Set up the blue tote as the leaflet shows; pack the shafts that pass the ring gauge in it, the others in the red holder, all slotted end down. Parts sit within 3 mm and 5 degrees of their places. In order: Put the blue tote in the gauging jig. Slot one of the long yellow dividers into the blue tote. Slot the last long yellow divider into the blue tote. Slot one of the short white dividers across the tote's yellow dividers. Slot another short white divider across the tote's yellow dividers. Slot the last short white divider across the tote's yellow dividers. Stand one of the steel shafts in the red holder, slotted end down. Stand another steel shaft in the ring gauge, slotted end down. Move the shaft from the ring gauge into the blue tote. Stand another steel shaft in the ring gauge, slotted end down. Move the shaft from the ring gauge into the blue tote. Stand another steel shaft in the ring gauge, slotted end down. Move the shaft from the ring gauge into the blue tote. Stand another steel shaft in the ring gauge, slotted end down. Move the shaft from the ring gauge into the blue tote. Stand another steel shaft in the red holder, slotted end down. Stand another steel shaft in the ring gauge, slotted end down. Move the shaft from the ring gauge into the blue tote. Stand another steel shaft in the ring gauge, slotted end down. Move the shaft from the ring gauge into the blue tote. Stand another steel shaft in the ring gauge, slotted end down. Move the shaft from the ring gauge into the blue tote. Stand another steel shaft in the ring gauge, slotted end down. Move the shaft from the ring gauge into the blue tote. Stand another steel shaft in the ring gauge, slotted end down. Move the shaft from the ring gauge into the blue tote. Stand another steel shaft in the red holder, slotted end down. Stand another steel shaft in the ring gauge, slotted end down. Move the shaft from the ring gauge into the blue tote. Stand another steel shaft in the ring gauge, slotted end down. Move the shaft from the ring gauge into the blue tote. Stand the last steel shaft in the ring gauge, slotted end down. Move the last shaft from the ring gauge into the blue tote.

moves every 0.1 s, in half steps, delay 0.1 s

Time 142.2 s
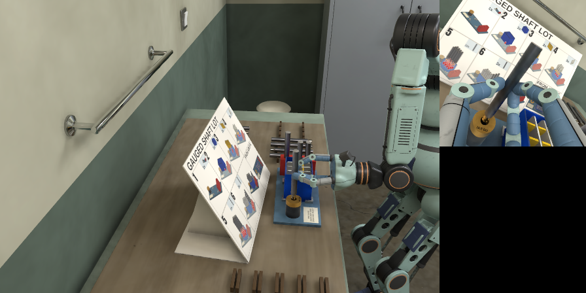C528 R548645489401504516516499599007t500479646i504505645m494505644e618559501

R500508500
hold
hold
hold
R501508501501500504500
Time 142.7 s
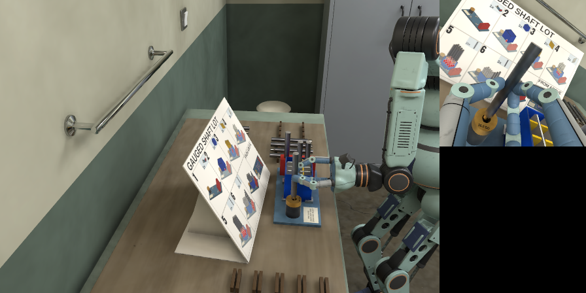C528 R548647489401504516516499599007t500479646i504505645m494505644e617560500

R504514501503500508500
R503514500503500508500
R503512500501500507500
R506508500501500510500
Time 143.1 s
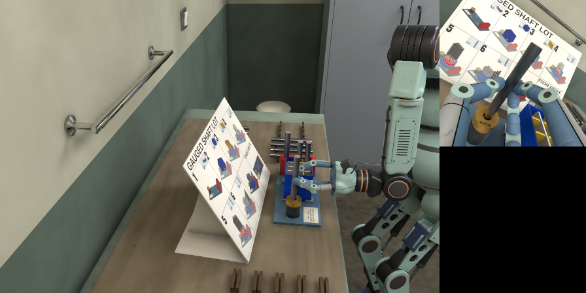C528 R548649489401499516516498599007t500479646i504505645m494505644e616565498

R507506499501500513500
R508508497501500513500
R510508499501500510500
R508508500501500507500
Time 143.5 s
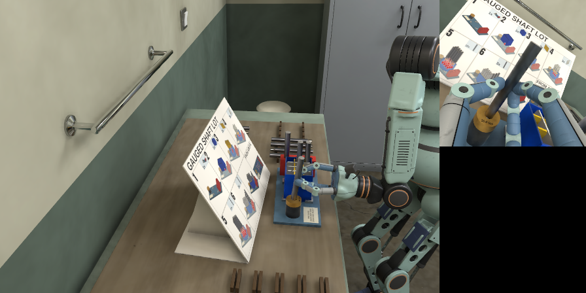C528 R550650489402490516517499599007t500479646i504505645m494505644e616571496

hold
R497502500500500497500
R496502501499500490500
R492500503499500484500
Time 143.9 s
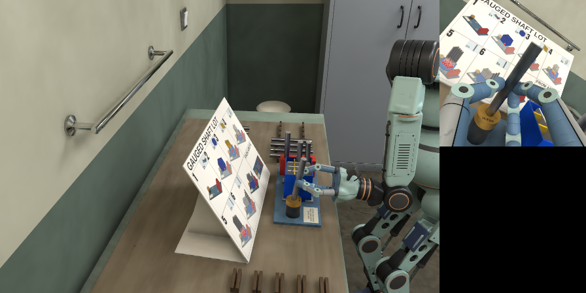C528 R551651489402489516517499599007t500479646i504505645m494505644e615573495

R490498501499500482500
R490498501497500483500
R493498501497500486500
R496498501499500490500
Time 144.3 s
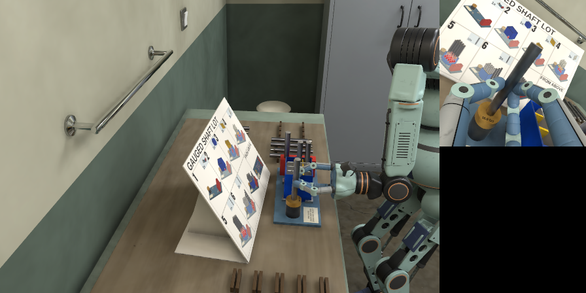C528 R549651489401502516516499599007t500479646i504505645m494505644e616566498

hold
hold
hold
hold
R500506500
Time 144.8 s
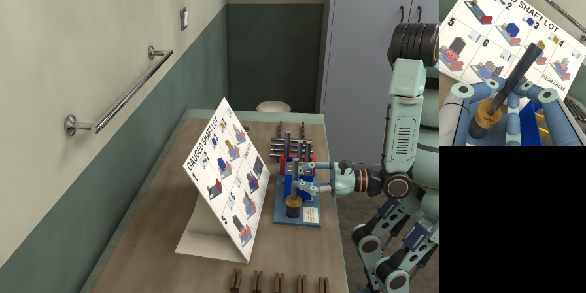C528 R548651489401505516516499599007t500479646i504505645m494505644e616564499

R499514501
R499524501
R500528500
R500526500
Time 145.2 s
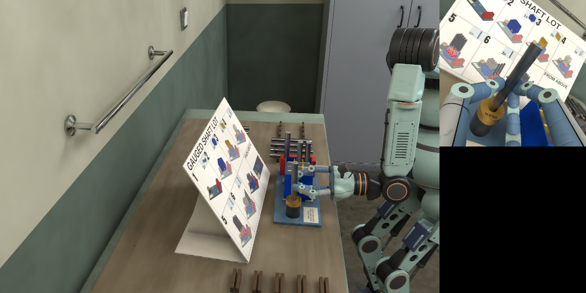C528 R548655489401505516516499599007t500479646i504505645m494505644e616566498

R500518500
R499510501
hold
hold
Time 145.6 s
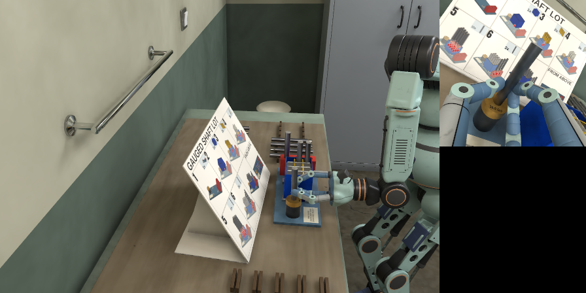C528 R548658489401504516516499599007t500479646i504505645m494505644e615570497

Rt500519491i480486484m519488486
R500498500t500507497i493495495m507496496
Rt500499500i501500500m499500500
Rt500497500i503502500m497501500
Rt500496500i504502500m496502500
R499496501t500489499i516508500m486508501
R500482500497498494500t500489500i517508501m483509502
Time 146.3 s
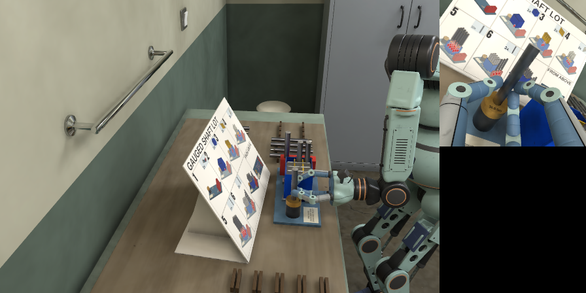C528 R548658489401505516516499599014t500475647i507507646m491506645e615570497

R503468500491492486500t500495500i514506501m487506502
R506472500483486472500t500504500
R506484500477480458500
R507492499473480451500
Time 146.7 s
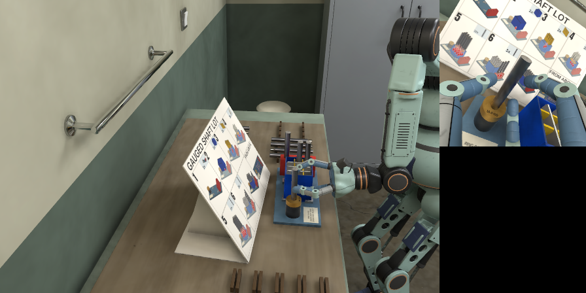C528 R549653489402516510511504599041t500468647i523514647m476514646e617558502

R507496501470482448500
R504494501472482446500
R500490500473482445500
R496484501476484445500
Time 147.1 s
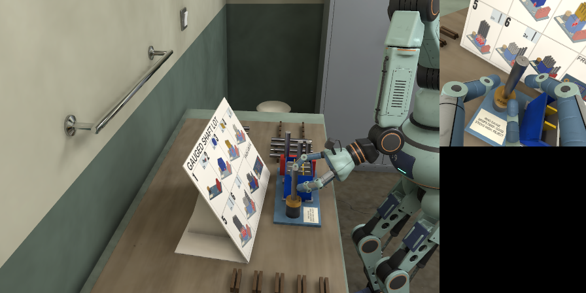C528 R550653488415551489501523597040t500472646i524514647m476514647e619539519

R492480503481484448500
R489476503489484449500
R486472500494484452500
R483470500503482455500
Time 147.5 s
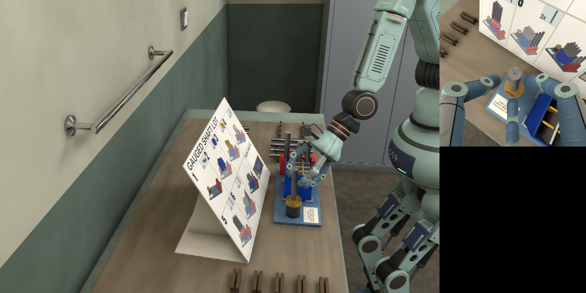C528 R550650488442577472502535593040t500472646i524514647m476514647e622528535

R483470500510480456500
R484470499518482459500
R486472492527482462500
R487474493534482466500
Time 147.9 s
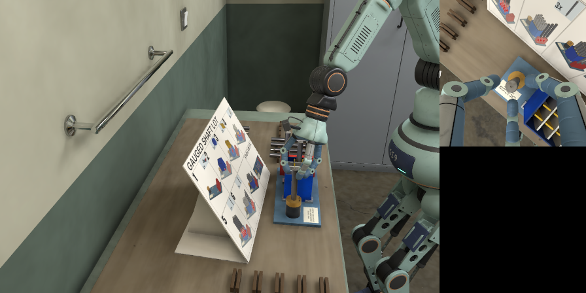C528 R548644488473592472499529596040t500472646i524514647m476514647e620528539

R489478492537484469500
R493490493531488477500
R497502494524492487500
R500504497514496494500
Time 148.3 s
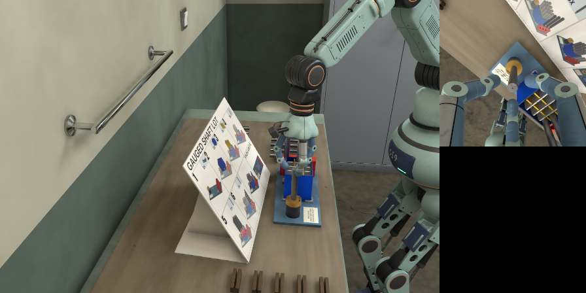C528 R546639487497600494492506600040t500472646i524514647m476514647e613536533

hold
hold
R497504497t500504500i495497500m505498500
R496508496
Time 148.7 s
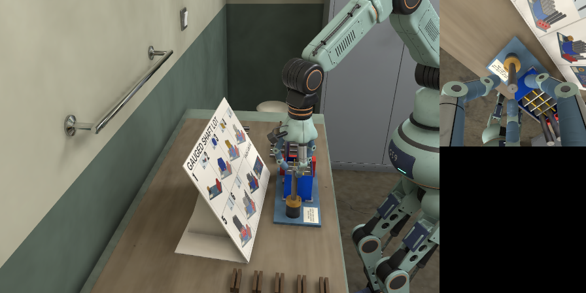C528 R547640487500600500490500600040t500472646i524514647m476514647e612539530

Rt500504500m505498500
Rt500504500i495497500m505497500
Rt500504500i495497500m504497500
Rt500504500i495497500m504497500
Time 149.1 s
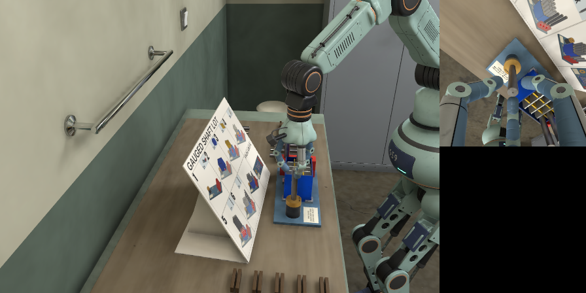C528 R546641486500600500490500600029t500476646i519511647m481511647e611539530

Rt500504500i495497500m505497500
Rt500504500i495497500m505497500
Rt500504501i495497500m505497500
Rt500504500i495497499m501500499
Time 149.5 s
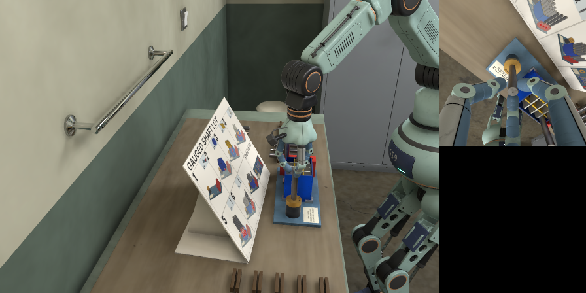C528 R546641486500600500490500600017t500482646i513508647m486508647e611539530

Rt500505500i499499499
Rt500506500
Rt500504498i493496496m507496497
Rt500510494i482490490m517490491
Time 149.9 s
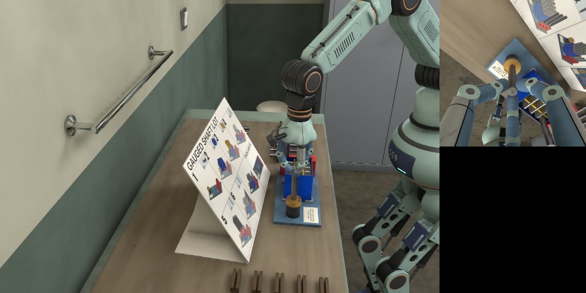C528 R546641486500600500490500600013t500486647i512507647m486508647e611539530

Rt500516489i474485482m525485483
Rt500514492i479489487m520489488
R503500500
R504498499i480490488
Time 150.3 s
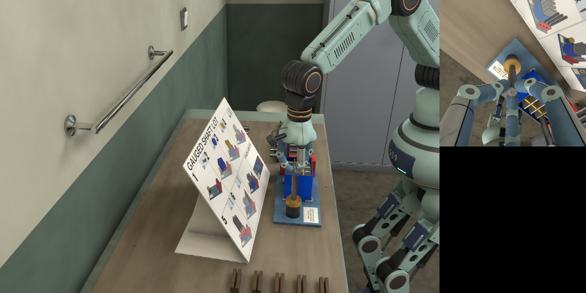C528 R546641486500600500490500600010t500487646i510505646m487507646e611539530

R503494500
R500490500
R500482500
R501476499
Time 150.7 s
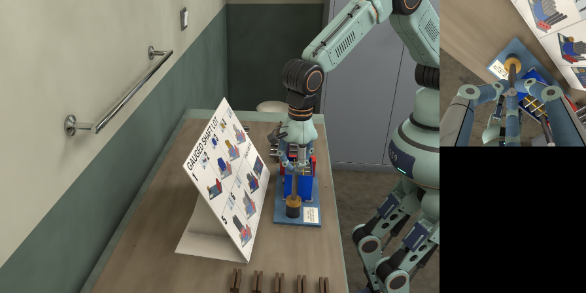C528 R546640486500600500490500600010t500487646i510505647m487507646e612539530

R501472499t500514492i479489486m521489487
R500472500t500516491i476488484m524488485
R500472500t500518489i474487481m526486482
R500470500499500499500t500519488i473486480m527486481
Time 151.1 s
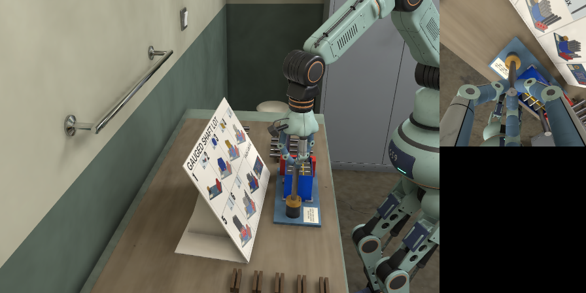C528 R547634486500600500490500600010t500487646i510505646m488507646e613537531

R500460500
R500448503t500519489
R501436513
R500432531
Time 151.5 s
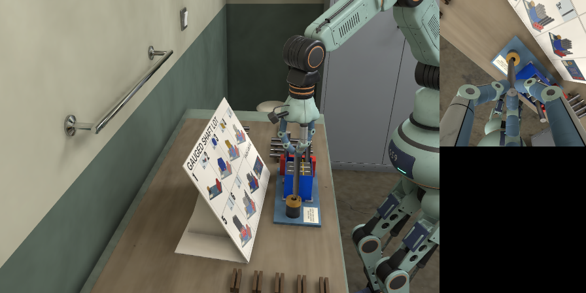C528 R547624487500600500490500600009t500487646i510505646m488507646e615535532

R500448562
R499466589
R497474607
R497478610
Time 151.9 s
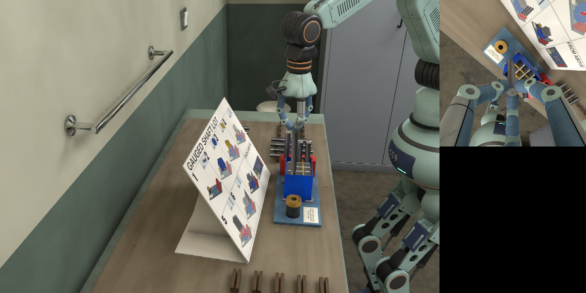C528 R546614502500600499490501600009t500487646i510505646m488507646e620528540

R507482600
R516486583
R517502554
R511518528i473487480
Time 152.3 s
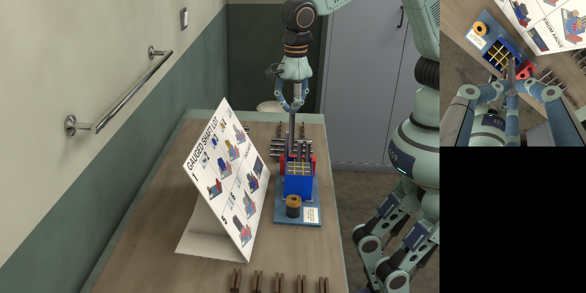C528 R548611522500600499490501600009t500487646i510505646m488507646e626522550

R506522511
R503516503
R500508500
hold
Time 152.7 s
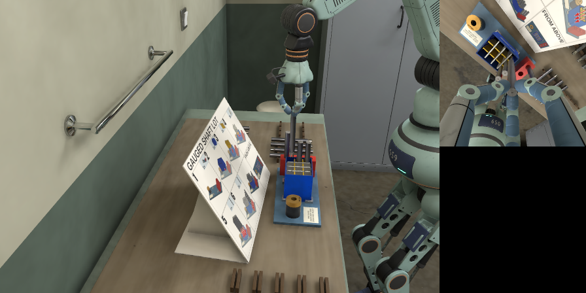C528 R549615524500600499490501600009t500487646i510506646m488507646e627521551

hold
hold
R503510500503500503500
R504526499506500506500
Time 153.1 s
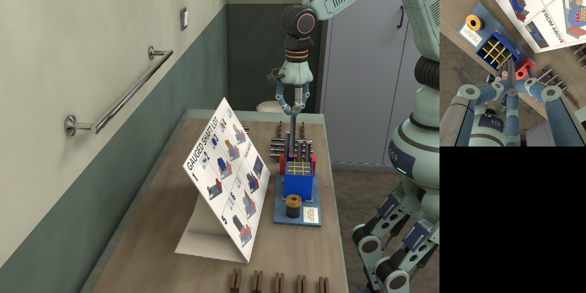C528 R549616524500600500490500600009t500487646i510506646m488507646e626521551

R503556500
R501580501
R499590501
R500580500
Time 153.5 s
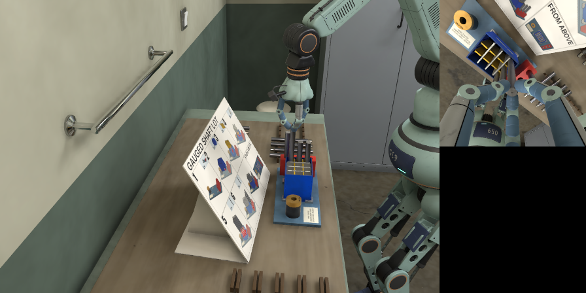C528 R550630525498600502490498599009t500487646i510506646m488507646e623523549

R503554500
R501526501
R500508500i472488480
R500502500
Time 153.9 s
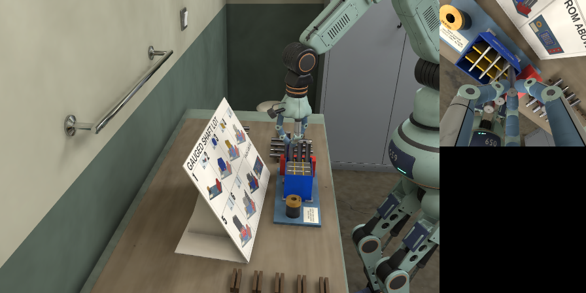C528 R550640525498600502490498600009t500487645i510506646m488507646e618527547

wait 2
Rt500493500i506503500m501500500
Rt500491500
Rt500492499
Rt500494499i505505499
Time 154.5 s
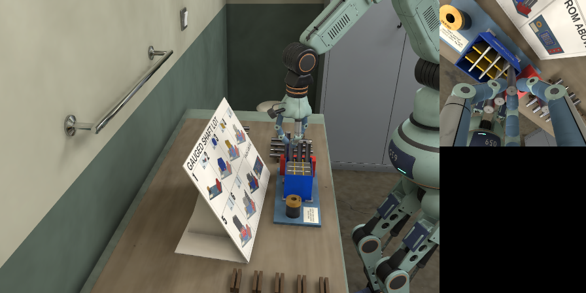C528 R550640525498600502490498600016t500481645i514508646m488507646e618527547

Rt500501500i503503500m499500500
Rt500503501i501501500
Rt500504501
Rt500503501i499499501
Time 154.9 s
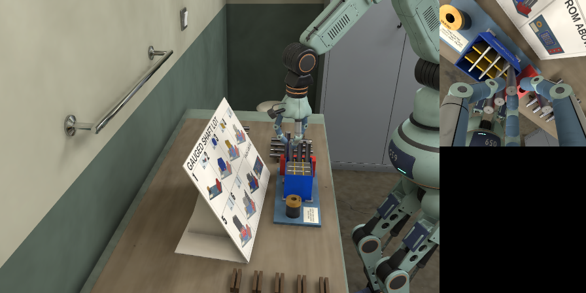C528 R550640525498600502490498600020t500481645i517511646m488507646e618527547

hold
hold
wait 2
R500476500t500492500i505503499m491506500
R501452501i506503499
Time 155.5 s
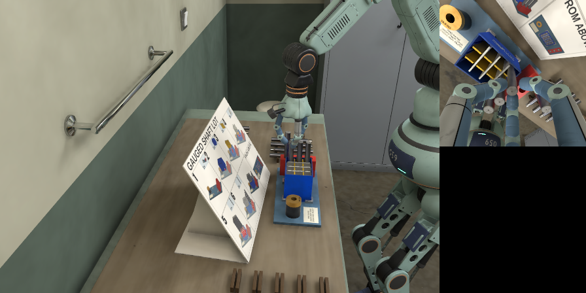C528 R550640525498600502490498600018t500483646i516510647m487507646e618527547

R506448514500502500500i505502500
R509458531500504500500
R517482559499506499500
R526508585499508499500
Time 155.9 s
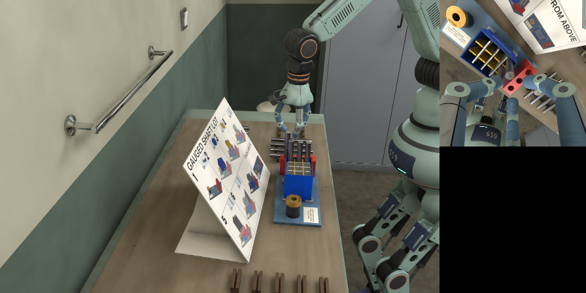C528 R551630528497600502492498600033t500475646i521512646m479512646e623523550

R529526602499512499500
R527532609500514497500
R523534613501512499500
R520536613501512499500
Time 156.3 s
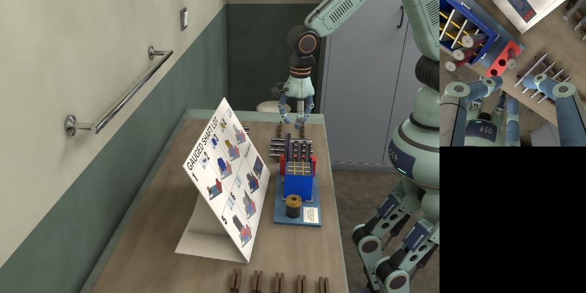C528 R556635549498600501500499600034t500475646i522512647m478513646e627520558

R514538613500512497500
R509542610499512499500
R507550609500512500500
R506556602501510499500
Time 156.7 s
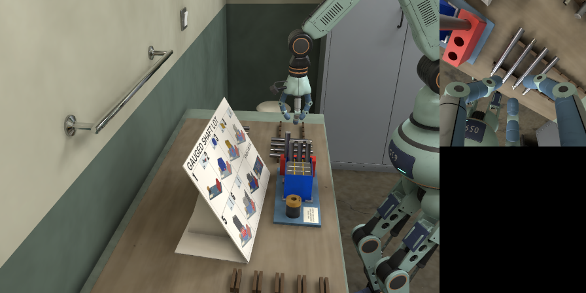C528 R559643573500600499509501600034t500475646i522512647m478513646e624522566

R503568591501508499500
R500576574503506500500
R500570542
R501554516
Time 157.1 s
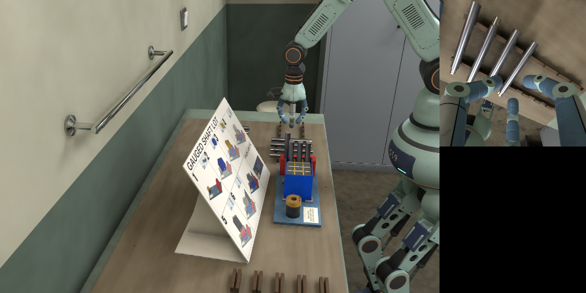C528 R560657593500600499515501599034t500475646i522512647m478513646e614529575

R500528503501500501500
R500510500
hold
hold
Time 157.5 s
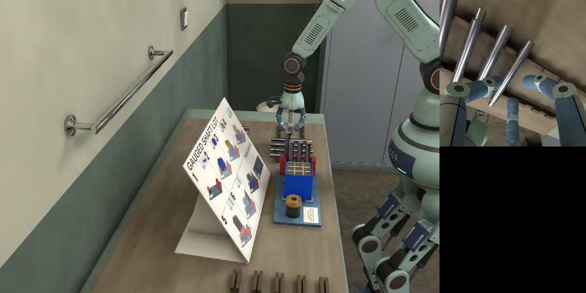C528 R560665596500600500516500599034t500475646i522512647m478513646e610533577

R501518499
R501536499
R501544499
R500538500
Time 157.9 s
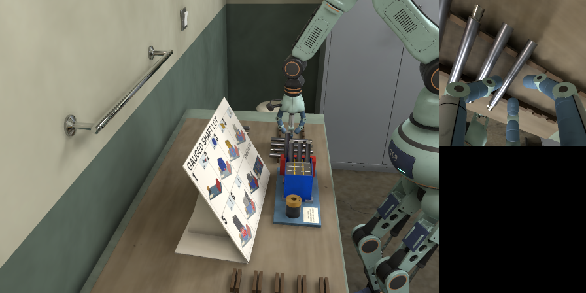C528 R561669595500600500516500599034t500475646i522512647m478513646e608535578

R500522500
hold
hold
R499500499t500504500i496498500m504497500
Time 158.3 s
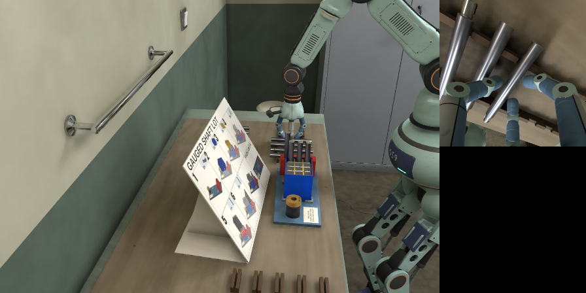C528 R561674595500600500516500599034t500475646i522512647m478513646e605538579

R497502500
Ri495498500
Rt500504500i495498500m504498500
Rt500499500i496497500m504498500
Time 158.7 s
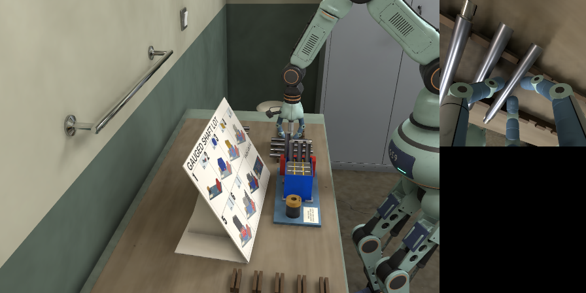C528 R560674595500600500516500599026t500478646i518510647m482510646e604538579

Ri496497500m504498500
Ri495497500m504497500
Ri495497500m504497500
Ri495497499m504497500
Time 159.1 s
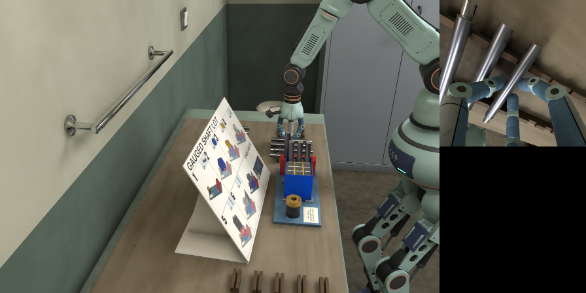C528 R560674595500600500516500599020t500477646i513508647m486508647e604538579

Ri495496499m505497500
Ri495496499m505497499
Rm500500499
Ri495496499
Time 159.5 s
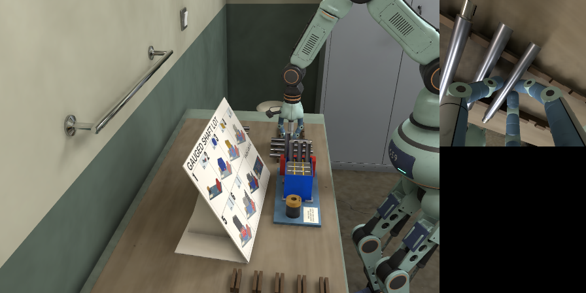C528 R560674596500600500516500599014t500476646i509506647m490506647e604538579

Ri498498499m502498499
Rt500510496i487492491m513492493
Rt500519491i478486482m524486484
Rt500524487i473482475m528483477
Ri475483478
